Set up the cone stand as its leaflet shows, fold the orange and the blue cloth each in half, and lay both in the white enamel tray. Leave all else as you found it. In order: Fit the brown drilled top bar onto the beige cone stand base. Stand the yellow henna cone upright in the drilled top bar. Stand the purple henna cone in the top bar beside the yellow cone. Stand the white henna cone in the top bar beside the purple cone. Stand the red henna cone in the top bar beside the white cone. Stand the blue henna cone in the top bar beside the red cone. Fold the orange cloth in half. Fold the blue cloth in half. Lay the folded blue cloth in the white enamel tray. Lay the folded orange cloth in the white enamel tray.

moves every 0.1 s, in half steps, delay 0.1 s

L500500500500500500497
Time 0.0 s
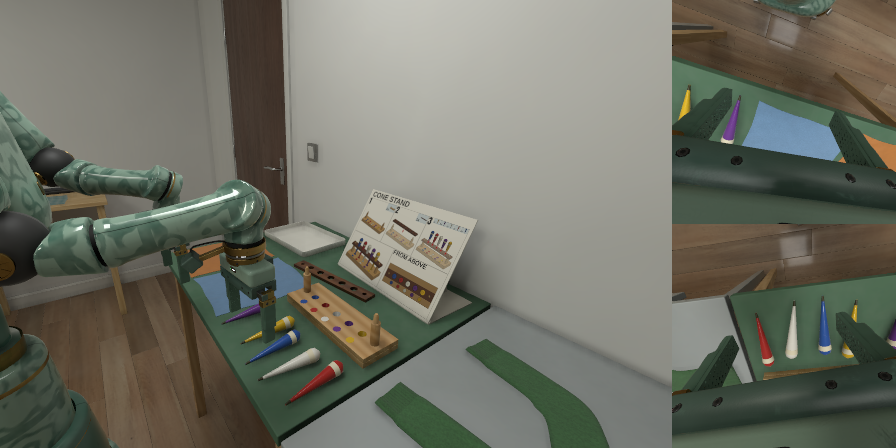C519 R460593375500600500431500573110e396542342 L400597431499600500431500573110e330534444

R502488506500498500500 L499494513500504500500
R507472514500494500500 L498484533500512500494
R513454525500488500500 L498472560500522500500
R514442534500486500500 L498462582500530500495
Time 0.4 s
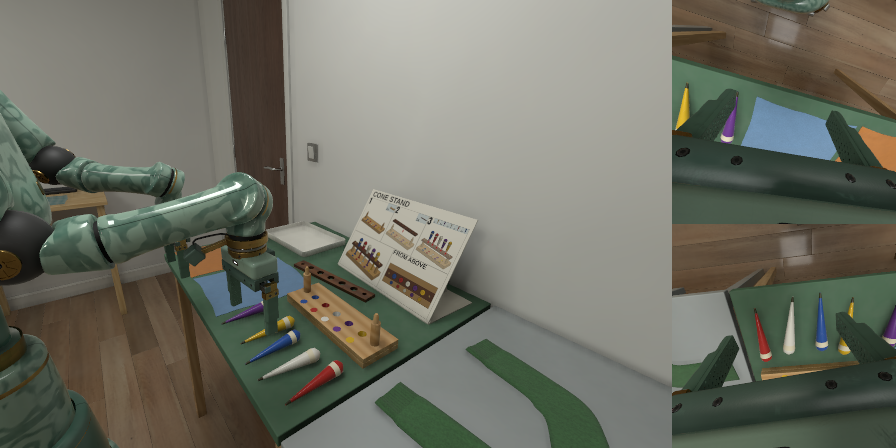C519 R461589377500600500429500570110e397542343 L400595436499600500436500577102e329534446

R517432539500484500500e553490500 L497456594500534500500
R518426541500482500500e565486496 L496454600500536500494
R519424542500482500500e571480497 L496454597500536500500
R519422542501482502500e577472498 L496454597500534500495
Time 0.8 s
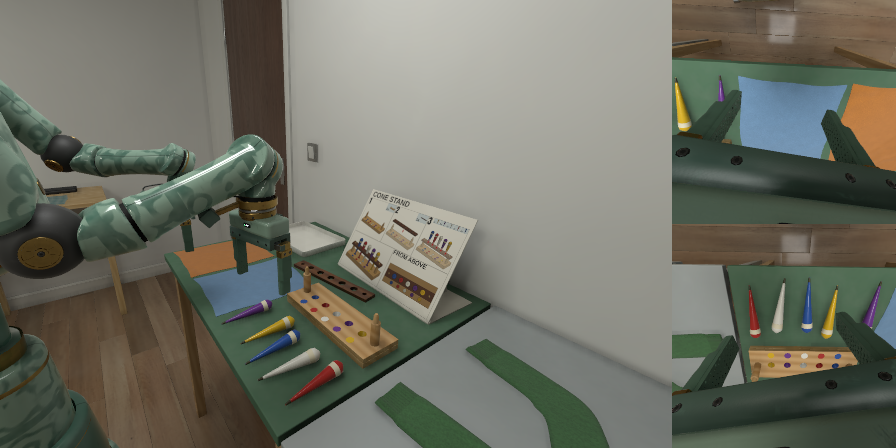C519 R464574386500600499421501561110e408540343 L399586456500600500457500590091e328528457

R519422542501482502500e584466496 L496454597501534502500
R521422544503480501500e600454487 L496454597501536502495
R521422544503480501500e607440482 L496454597500536500500
R518422541501482502500e599430493 L496454597502534499494
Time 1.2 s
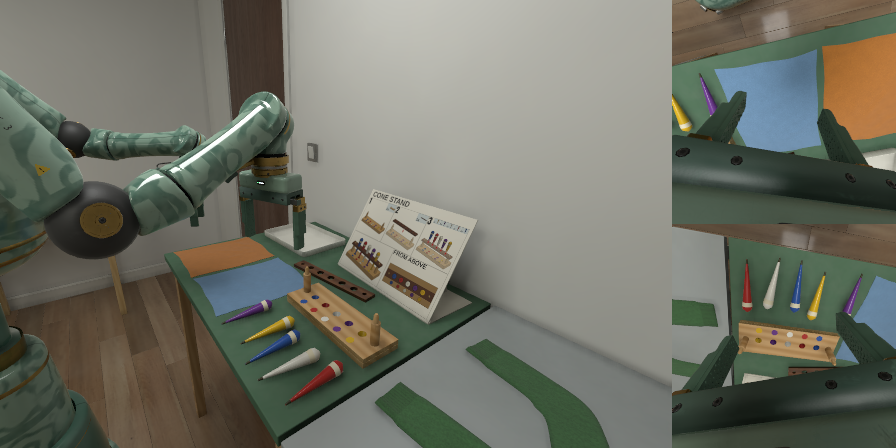C519 R469558395501600500413501549110e426533342 L399576477499600500482500598081e327520467

R518422541501482502500e581428508 L496454597502534499500
R518422544501482502500e567428520 L496454597500536500495
R518422544500482500500e555430528 L496454597500536500500
R519424542500482500500e544430533 L496454597503536501495
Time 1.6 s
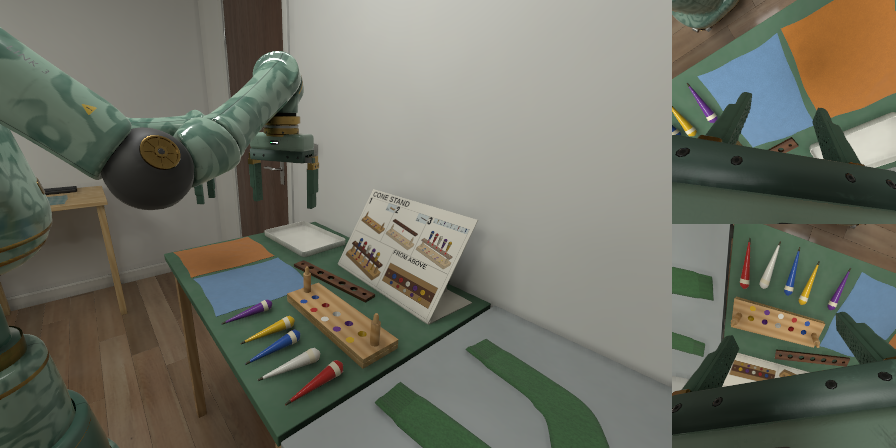C519 R473542404500600499407500538110e444517343 L398566497500600499508501600070e329511473

R520426540503482501500e535432534 L498454596503536501500
R516430538503482501500e527436532 L497454594502534499497
R512442531502486499500 L497460580502530499500
R510454525500490500500 L498470560503522501500
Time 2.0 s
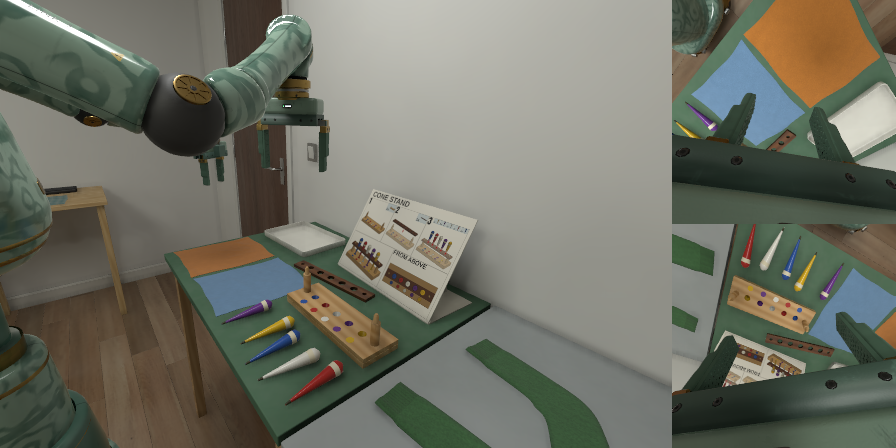C519 R477527412500600500403500525110e453503350 L397557518500600499533501595062e336500477

R506472515500494500500 L501482536503514501500
hold
R499498498
R499498498
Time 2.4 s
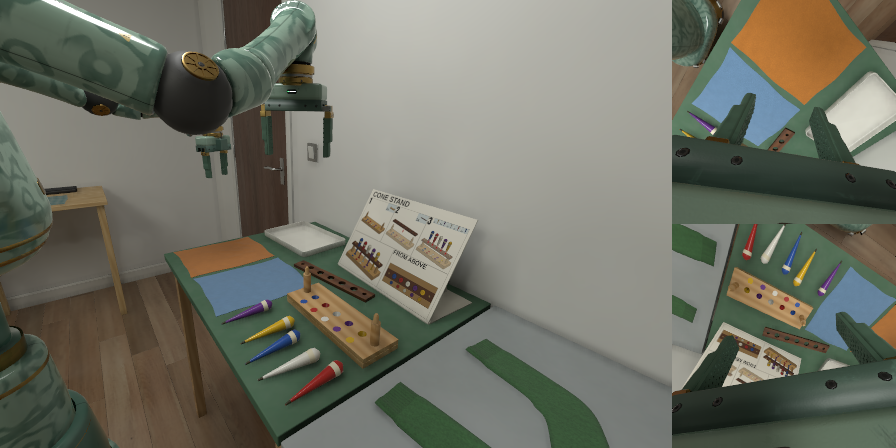C519 R478522415500600500402500522110e454497354 L397553524500600500541500591062e342493478

hold
B501499498
B504496493
B508491485
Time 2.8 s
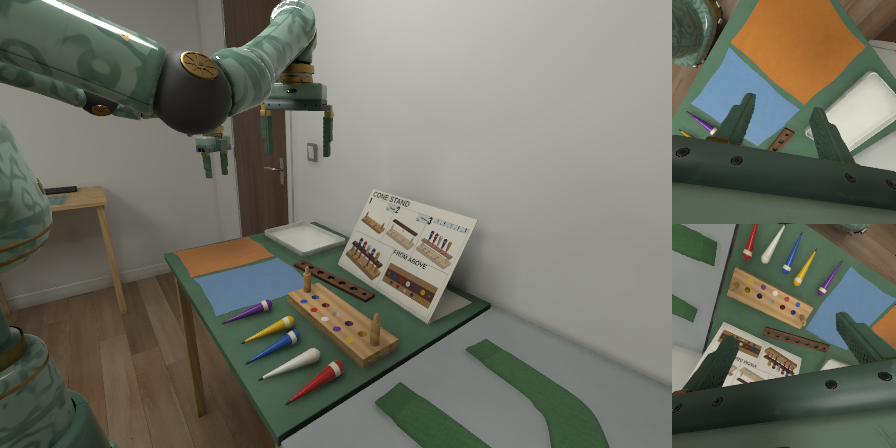C519 R479522414500600500403500522110e454497353 L398554524500600500541500591062e342494478

B512486478
B515483472
B518480467
B520477462
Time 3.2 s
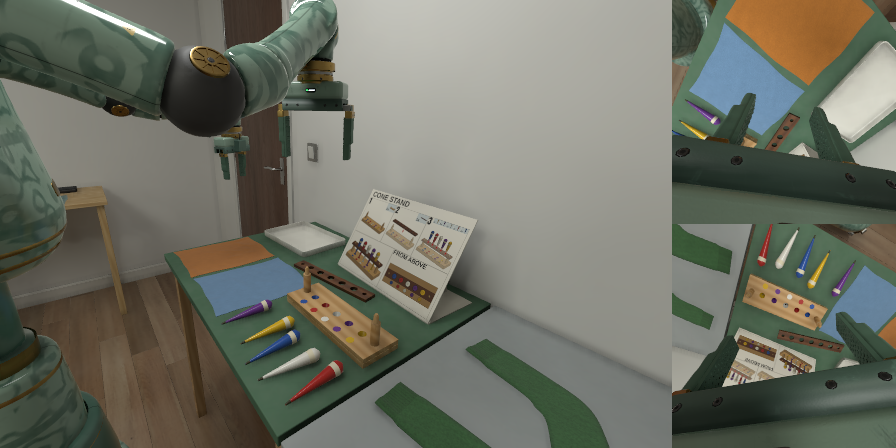C519 R490522404500600500404500529110e460497346 L418554519500600500547500588062e356494477

B521474459
B522473457
L501498497 B522473457
B522474458
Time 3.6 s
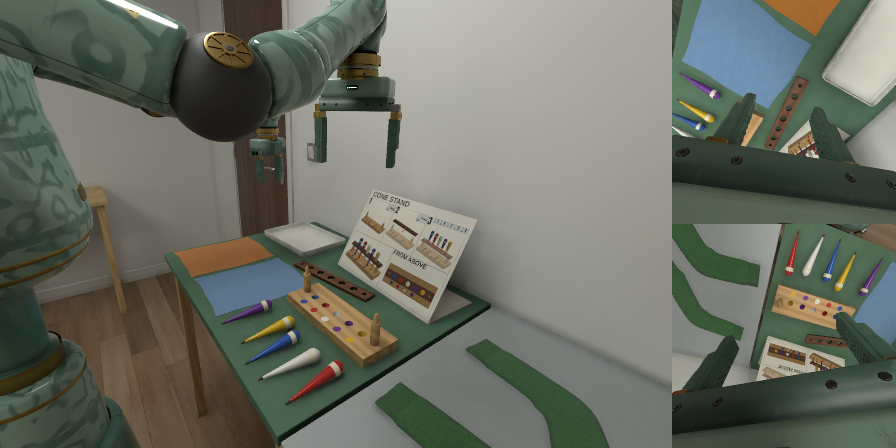C519 R508522383500600500409500541110e471497330 L450554506500600500558500582062e382494472

B521476460
B519478464
B516481469
B513484474
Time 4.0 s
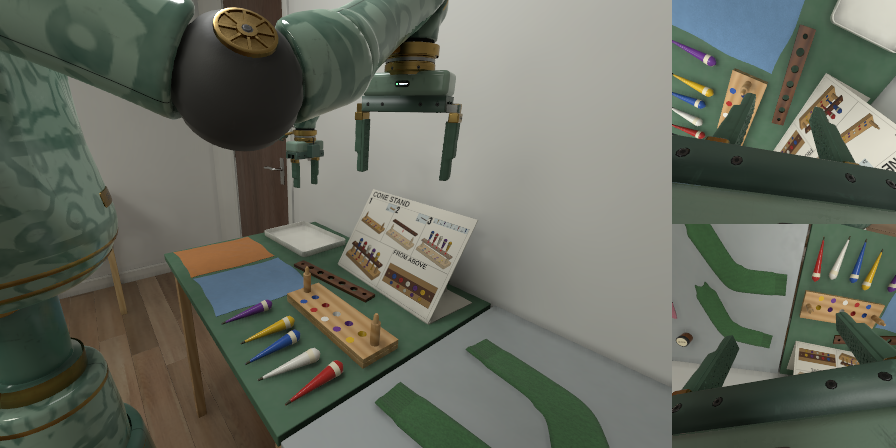C519 R522522363500600500414500551110e479497313 L478554491500600500567500575062e408494465

B510488481
B507493488
hold
hold
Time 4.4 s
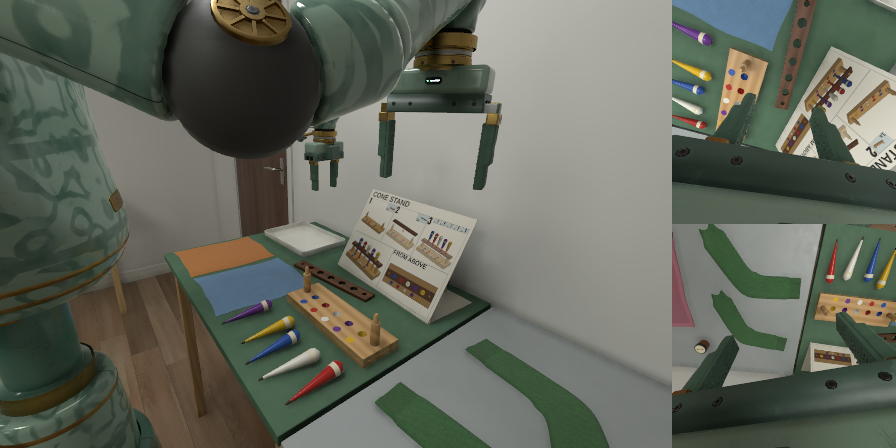C519 R528522352500600500417500555110e483497304 L490554483500600501570500571062e421494460

hold
hold
hold
hold
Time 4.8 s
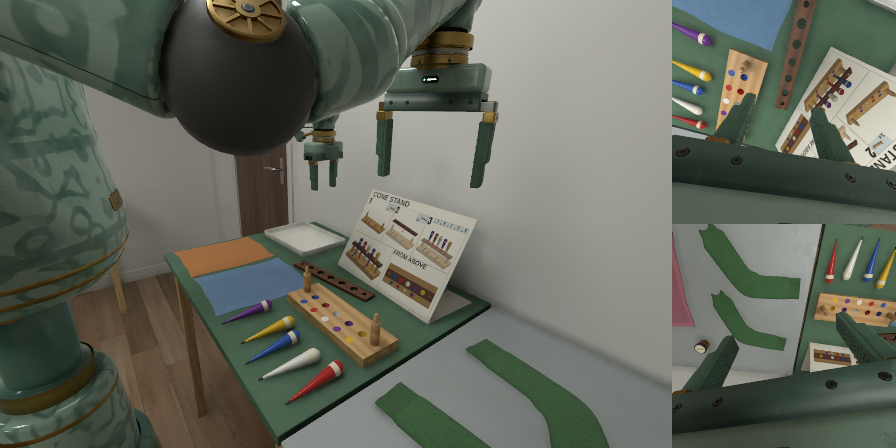C519 R527522353500600500416500555110e483497304 L489554484500600500570500571062e421494460

hold
hold
hold
hold
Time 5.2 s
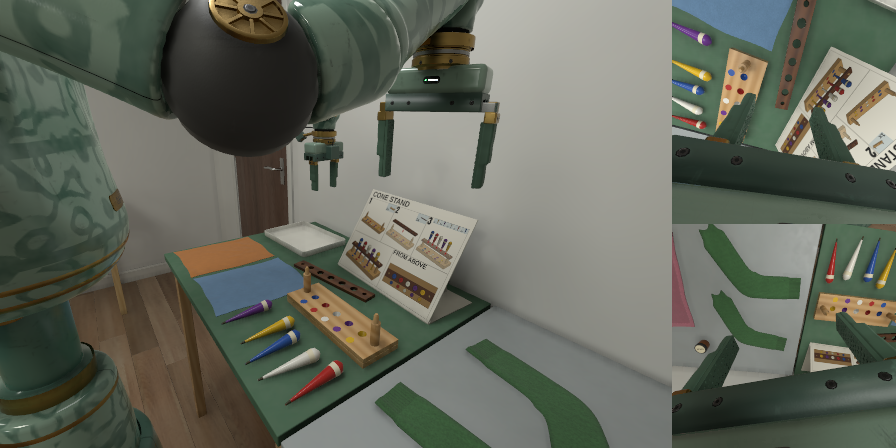C519 R527522353500600500416500555110e483497304 L490554484500600500570500571062e421494460

hold
R500502500 L500502500
R498508501e502508499 L498508501e501512497
R497518499e502518499 L497518499e499526498
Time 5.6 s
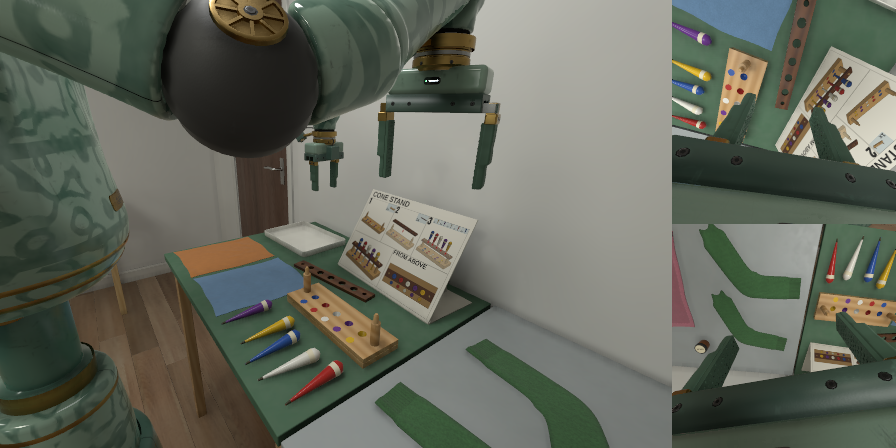C519 R527523353500600500416500555110e483497304 L490554484500600500570500571062e421494460

R499528498e503528498 L499528498e500536500
R500534500e503536498 L500534500e500542500
R500544500e502544499 L500542500e502548499
R499550498e500550500 L500550500e502550496
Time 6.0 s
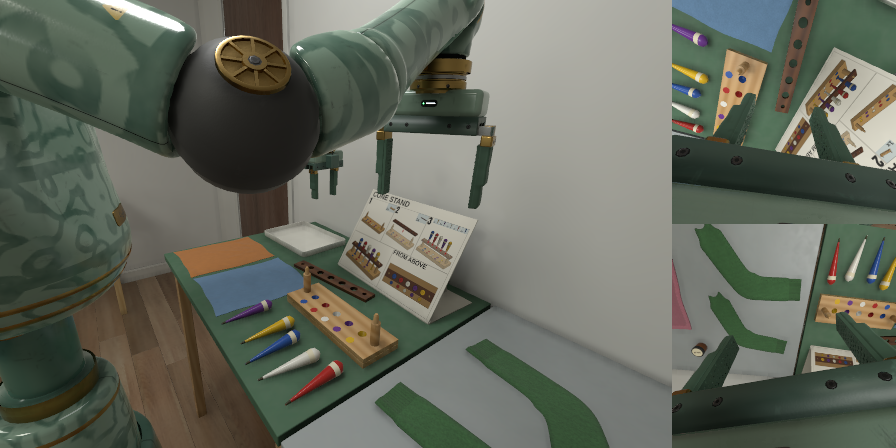C519 R527529353500600500416500555110e483502304 L490561484500600500570500571062e421501460

R499550498e500550500 L498550501e502550499
R500542500e503542498 L498544501e499548503
R500538500e505540497 L500540500e499548503
R499540498e505542497 L499540498e499550503
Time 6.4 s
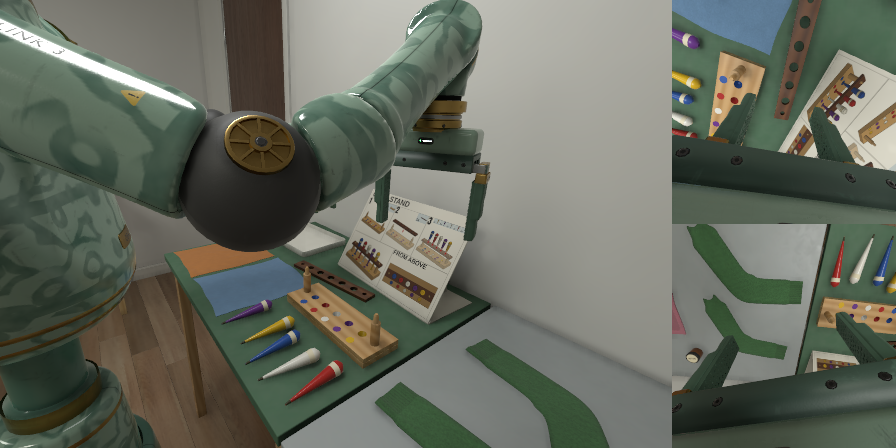C519 R527540353500600500416500555110e483513304 L490571484500600500570500571062e421511459

R497540499e505540497 L499538498e498548504
R500536500e506538498 L498536501e499546506
R500538500e506540498 L500540500e501546504
R498540501e505542497 L499540498e501548504
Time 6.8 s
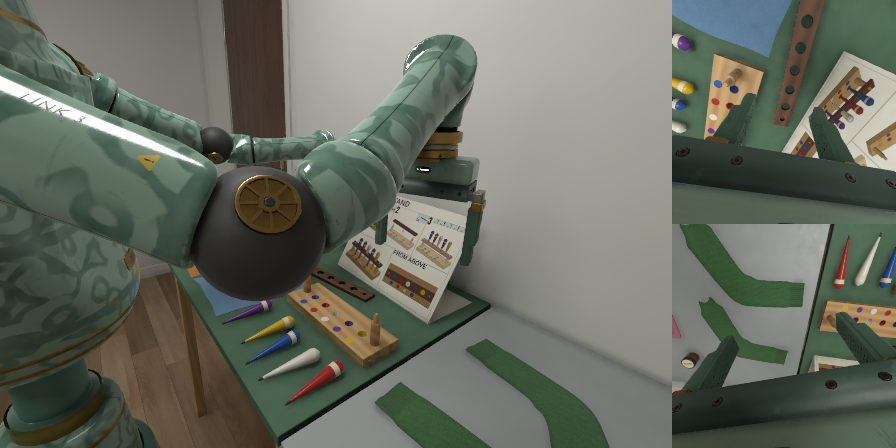C519 R527548353500600500417500555110e484521303 L490580484500600500570500571062e421522460

R497540499e505540497 L499538498e499548503
R499538498e505538497 L498538501e499546503
R499538498e506538498 L499538498e501546504
R500538500e508538497 L499538498e499546506
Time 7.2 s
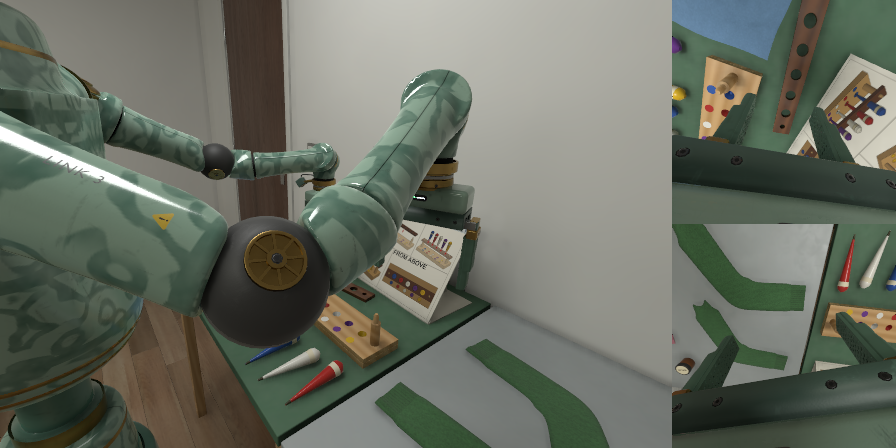C519 R527557353500600500416500555110e485530302 L490588484500600500570500571062e421532461

R500536500e508538497 L500538500e501546504
R500536500e508538497 L498538501e501546504
R499536498e508538497 L499536498e499546506
R499536498e509538496 L499536498e500546507
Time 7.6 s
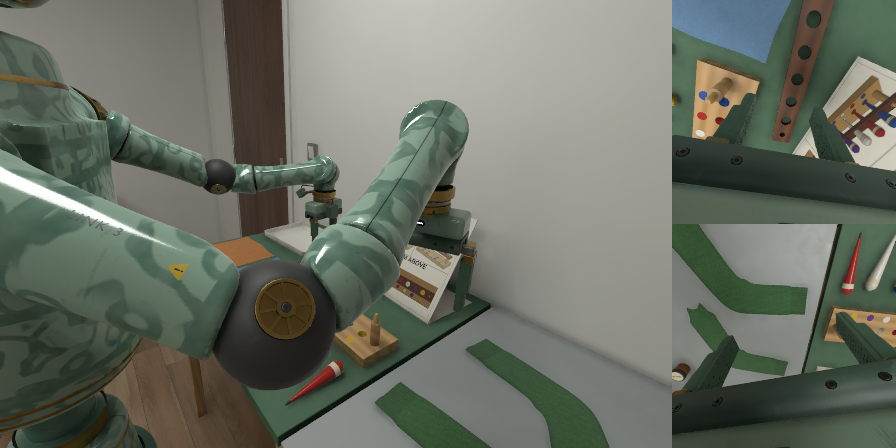C519 R527565353500600500416500555110e486538301 L490597484500600500570500571062e421542462

R498538501e509538496 L498538501e500548507
R498536501e509538496 L498536501e500548507
R499536498e509538496 L500536500e500548507
R499538498e508540494 L499538498e500548507
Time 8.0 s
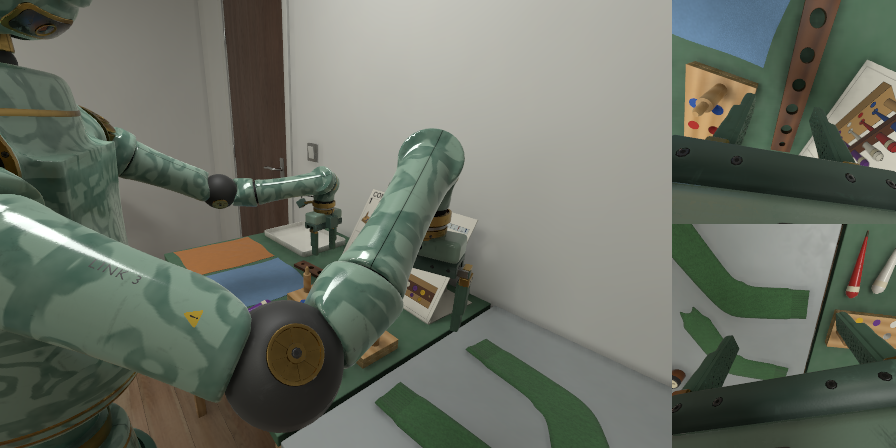C519 R527573353500600500416500555110e488547300 L490605484500600500570500571062e420552463

R500540500e509540496 L499540498e500548507
R500540500e511540498 L500536500e500548507
R500546500499500503500e509544499 L498538501e500548510
R503552501498500504500e508546502 L498536501e498548511
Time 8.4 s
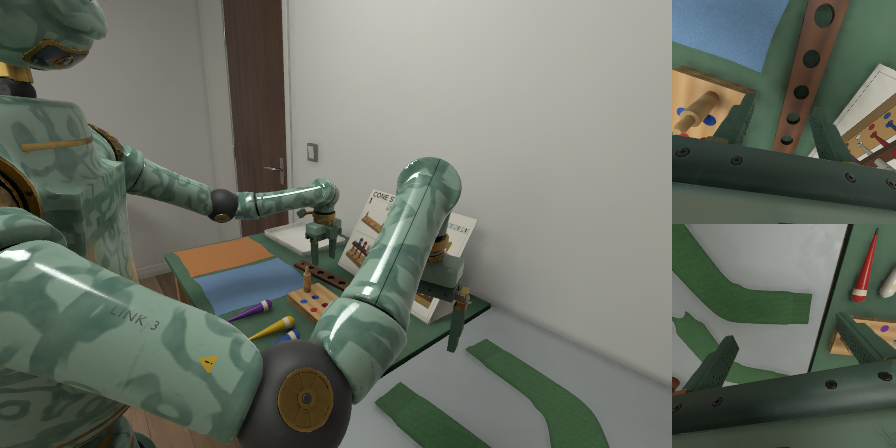C519 R527582353500600500416500555110e489555299 L490613484500600500570500571062e420562465

R503548501498500504500e511544502 L499532498e499548513
R501536502e512536499 L499524498e499542513
R500522500e509524499 L499514498e500526510
R500508500
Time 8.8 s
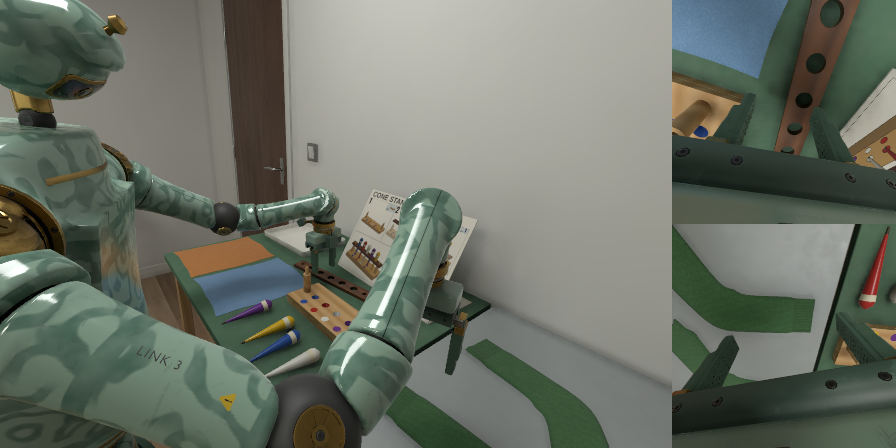C519 R528592353498600498416499555110e492564299 L490620484500600500570500571062e420572467

hold
hold
hold
L500500500
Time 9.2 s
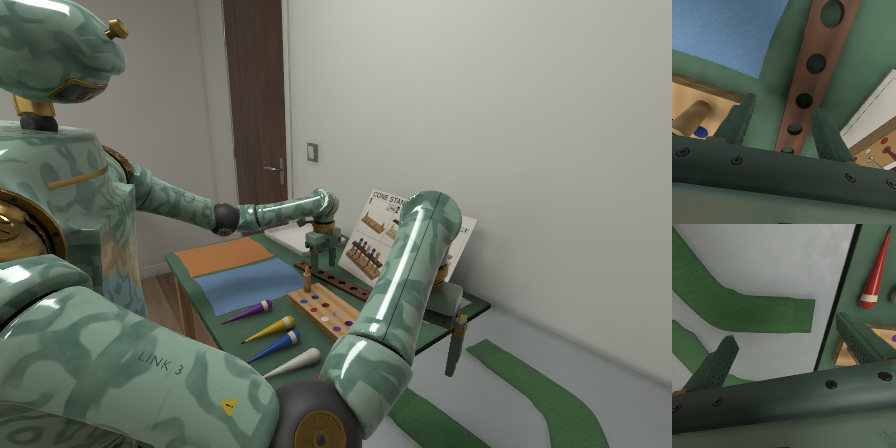C519 R528592353498600499416499555110e492565299 L490619484500600500570500571062e419573468

L501500502
L510510508
L523526516500498500497
L530538518
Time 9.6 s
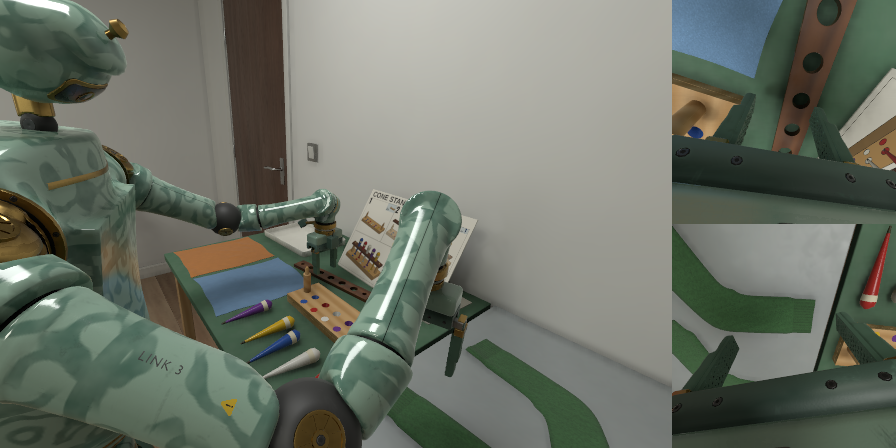C519 R528592353498600499416499555110e492566299 L491621485500600500570500571062e421573468

L529544517
L517542510
L506536505
L499522503
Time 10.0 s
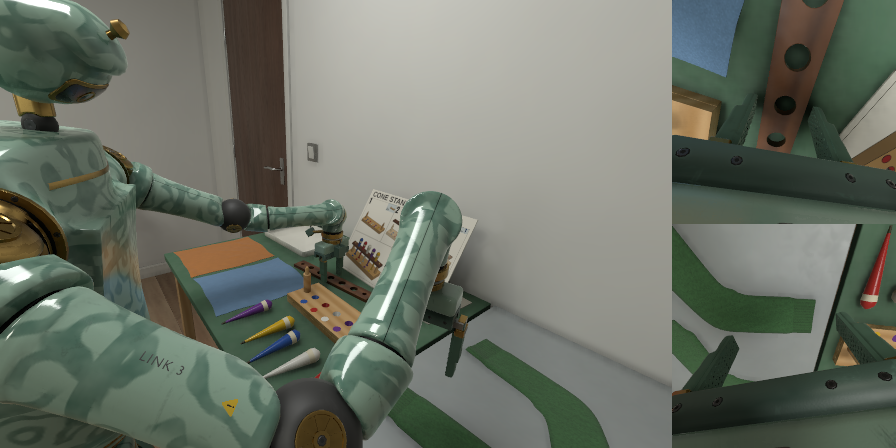C519 R528592353498600499416499555110e492566299 L496630488500600500570500572059e428569463

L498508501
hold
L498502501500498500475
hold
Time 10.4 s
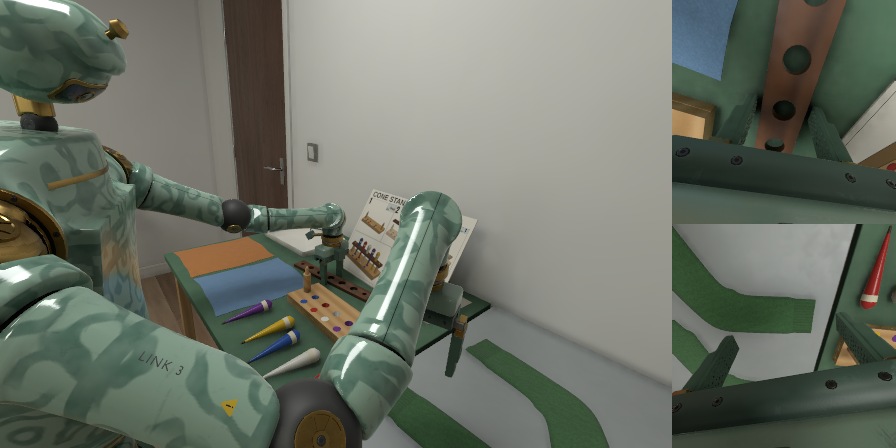C519 R528592353498600499417499555110e492566299 L496632488500600500570500572057e429569462

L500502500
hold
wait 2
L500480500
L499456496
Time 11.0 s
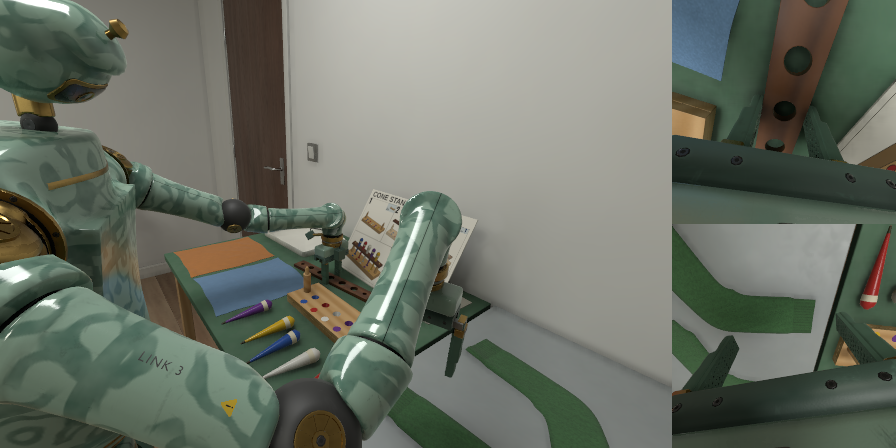C519 R528592353498600499416499555110e492566299 L496632488500600500569500572045e429569462

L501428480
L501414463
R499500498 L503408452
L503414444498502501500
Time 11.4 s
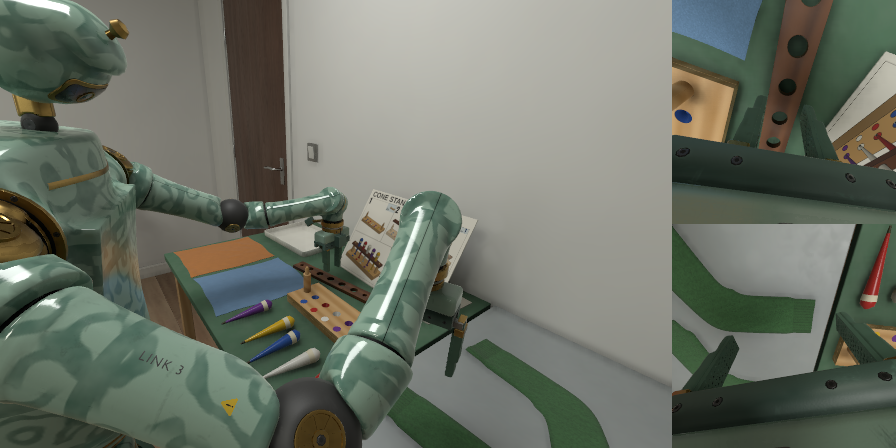C519 R528592353498600499417499555110e492566299 L496616483500600501569499572034e427569464

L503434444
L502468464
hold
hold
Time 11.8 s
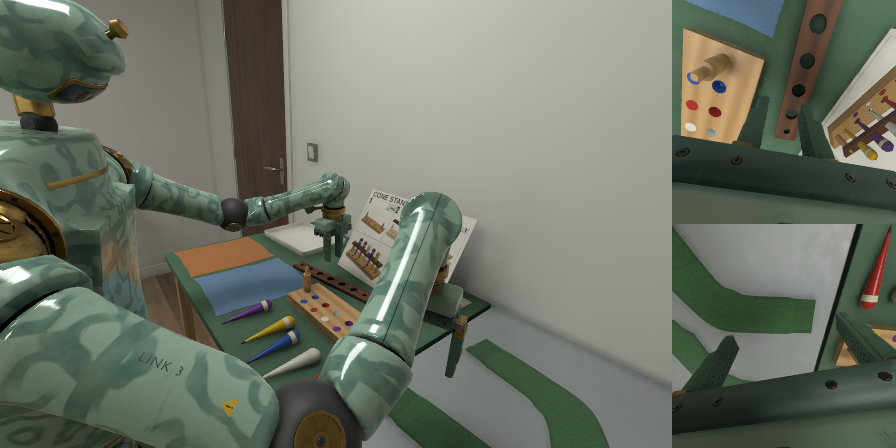C519 R528592353498600499417499555110e492566299 L497606474500600500570500572034e428568464

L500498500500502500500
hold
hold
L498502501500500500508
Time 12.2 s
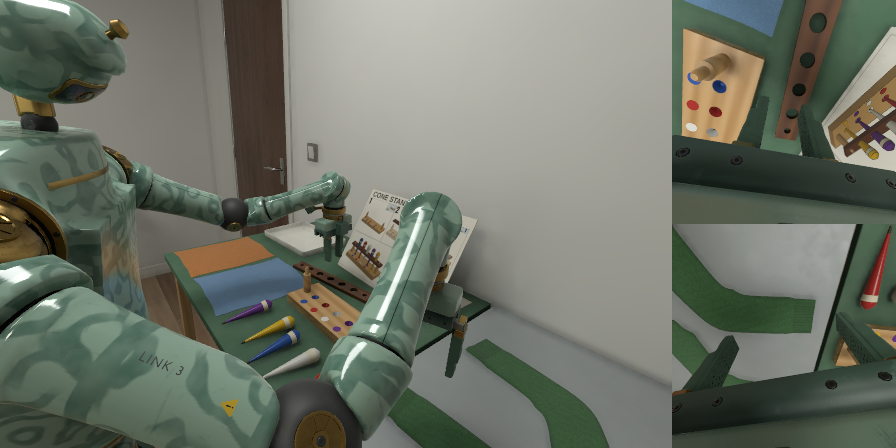C519 R528592353498600499416499555110e492566299 L497605474500600500570500571034e428568464

L496512512
L495526525500498500518
L494542541
L494552548500498500506
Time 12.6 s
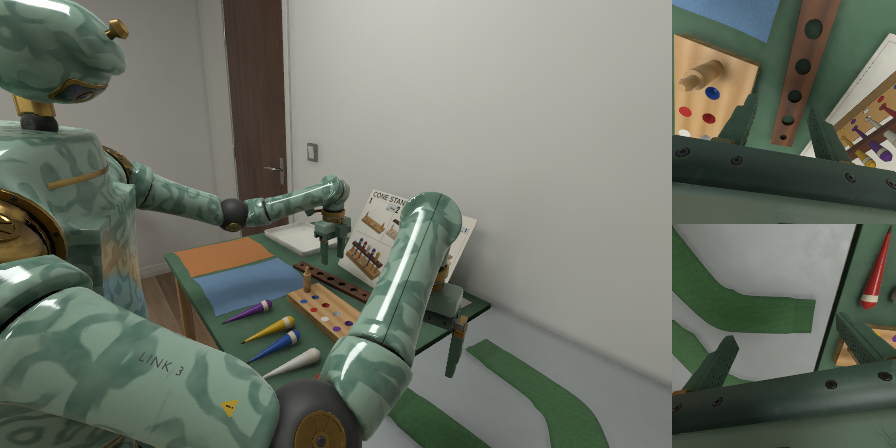C519 R528592353498600499416499555110e492566299 L497609478500600500570500572056e427569464

L494544541
L496530529502498499500
L497514517
hold
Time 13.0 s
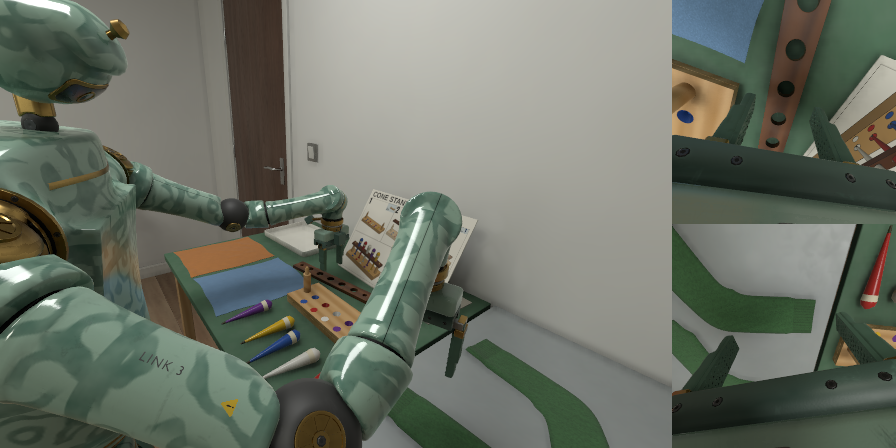C519 R528592353498600499416499555110e492566299 L496618486500600500569500573062e427569464

L498500501500500500500
hold
L499498498
hold
hold
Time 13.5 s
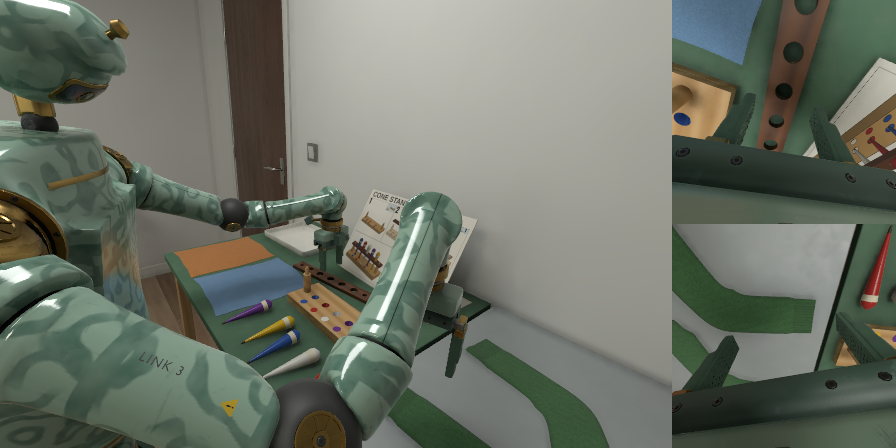C519 R528592353498600499417499555110e492566299 L496618486500600500569500573062e427569465

hold
hold
L500518500
L500536500500500500497
L500546500
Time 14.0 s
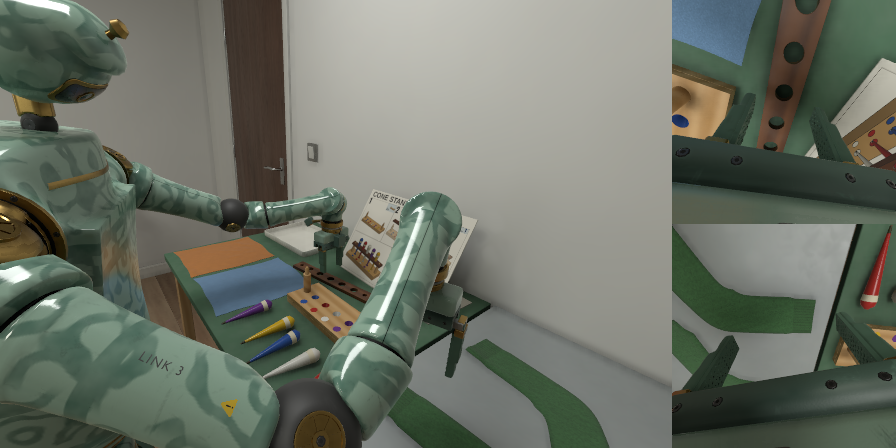C519 R528592353498600499416499555110e492566299 L496621486500600500569500573061e427569464

L500548500
L499544498
L499534498
L500518500
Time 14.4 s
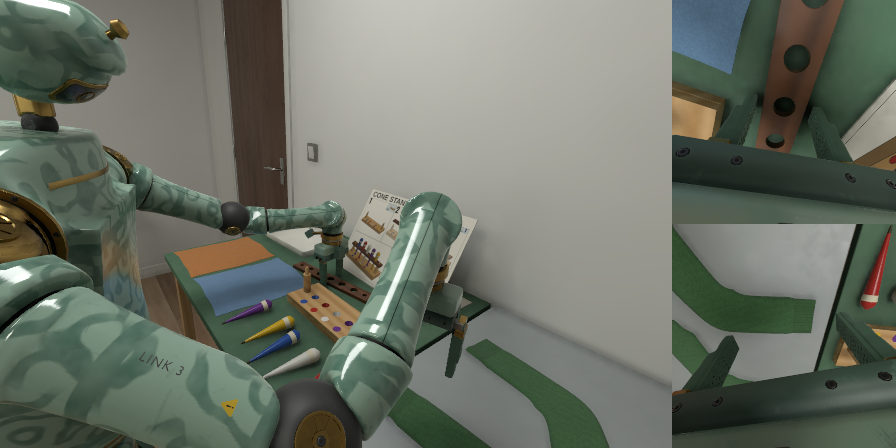C519 R528592353498600499416499555110e492566299 L496631486500600500569500573059e428570462

hold
hold
L500500500500500500475
hold
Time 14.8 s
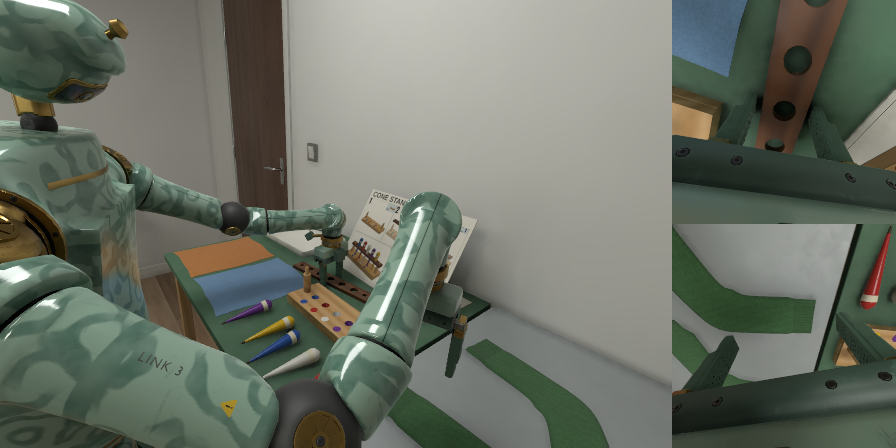C519 R528592353498600499416499555110e492566299 L496632486500600500569500573059e428570462

hold
hold
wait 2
L499480498
L499456496
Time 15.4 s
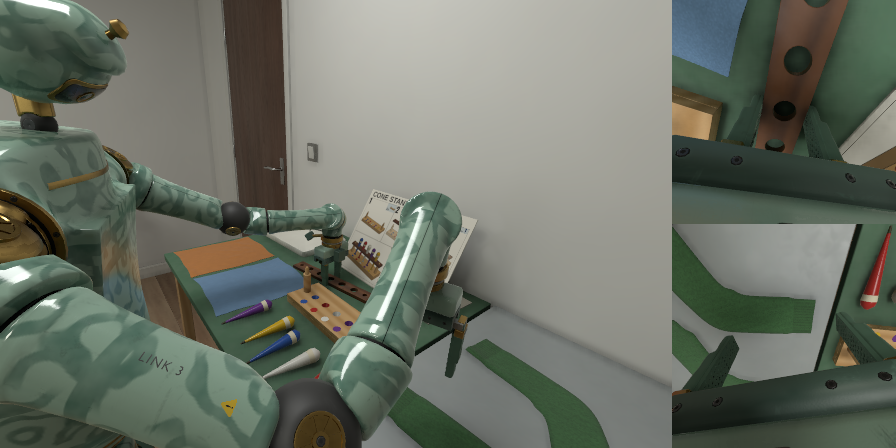C519 R528592353498600499416499555110e492566299 L496632486499600500569501573045e428570462

L500430483
L502414467
L504410456500500500500
L503412447
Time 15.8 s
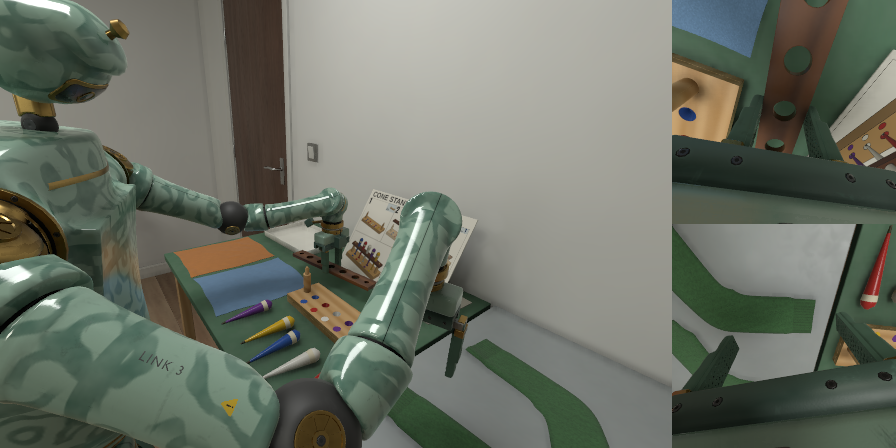C519 R528592353498600499417499555110e492566299 L496617481500600500569500573045e427571463

L504424434500502500500
L506438421500506500500e511482502
L508460409498510501500e511472509
L508480402498510501500e512476504
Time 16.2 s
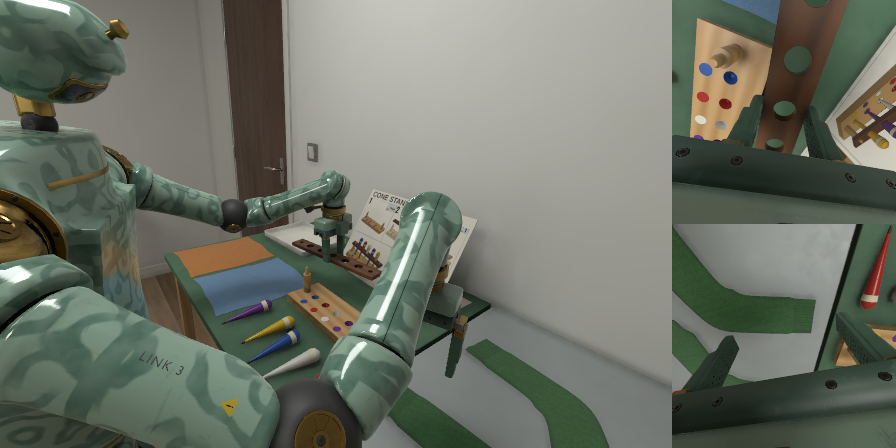C519 R528592353498600499417499555110e492566299 L498602466501600501571499571045e428569463

L507494398498510501500
L508500395498512501500
L509500397498512501500
L508500402498512501500
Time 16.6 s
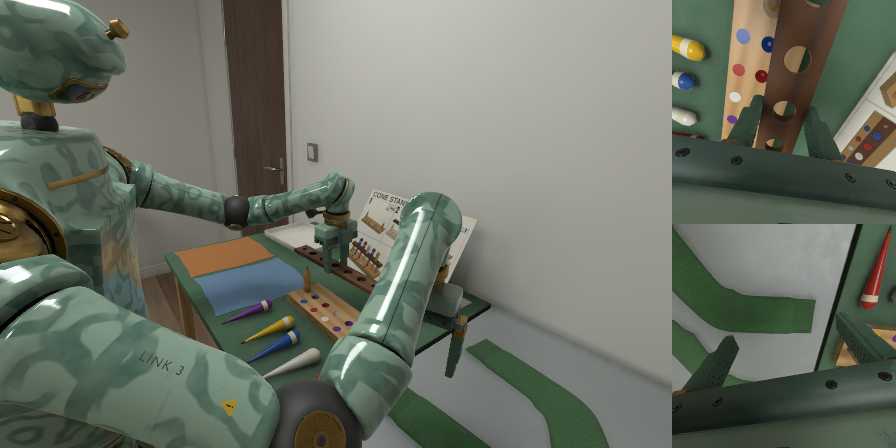C519 R528592353498600499416499555110e492566299 L499601445500600500576500565045e431566461

L506500423498510501500
L503500447
L500500476499502498500
L500498493
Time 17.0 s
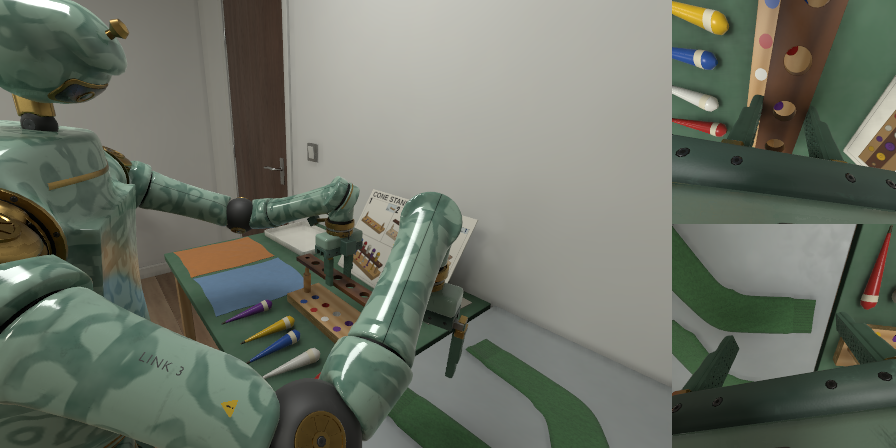C519 R528592353498600499416499555110e492566299 L501601431499600500580501561045e436566455

L498498501500502500500
hold
L499502498
L497512502500498500500e495516493
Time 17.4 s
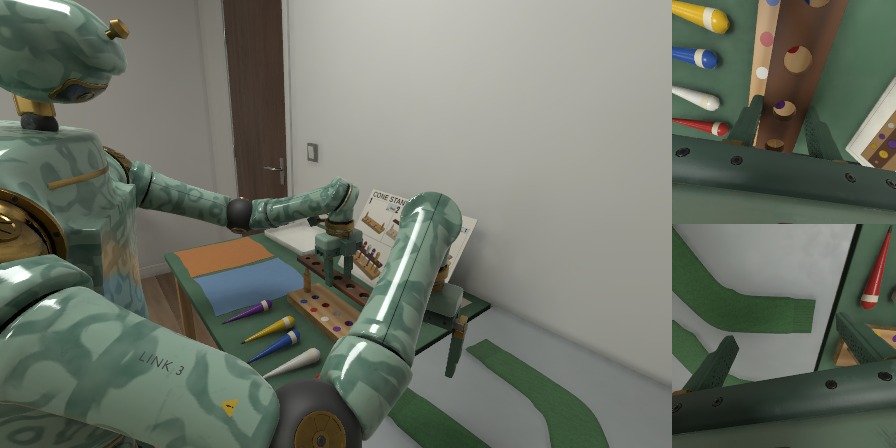C519 R528592353498600499416499555110e492566299 L501601431500600500580500560045e436566455

L496526505
L496532505
L498530501
L500526500
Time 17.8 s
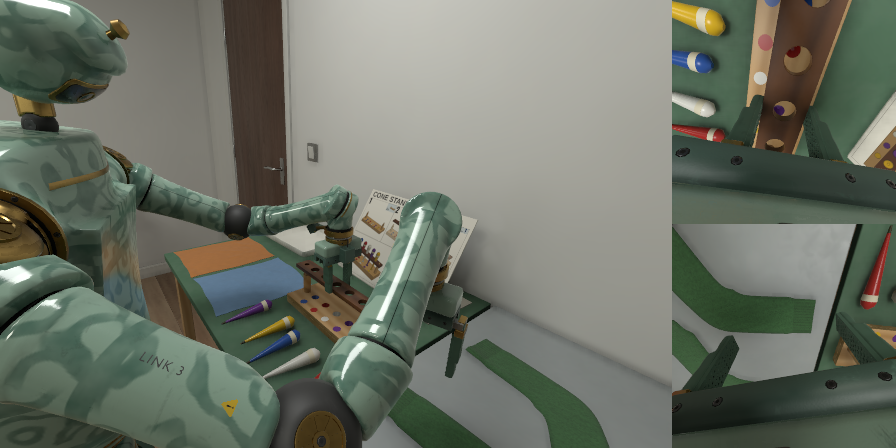C519 R528592353498600499416499555110e492566299 L500607431499600500580501560045e434570453

L499524498
L499514498
hold
L498500501
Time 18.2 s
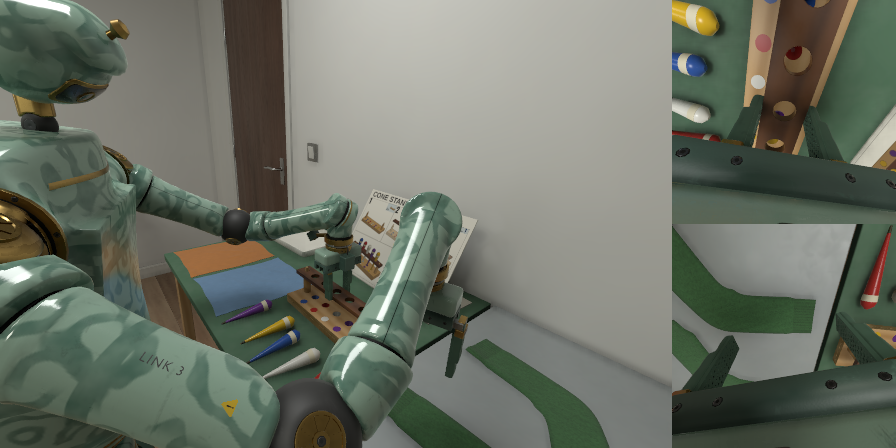C519 R528592353498600499416499555110e492566299 L500611431499600500580500560045e433573452

hold
L498500501500500500515
hold
hold
hold
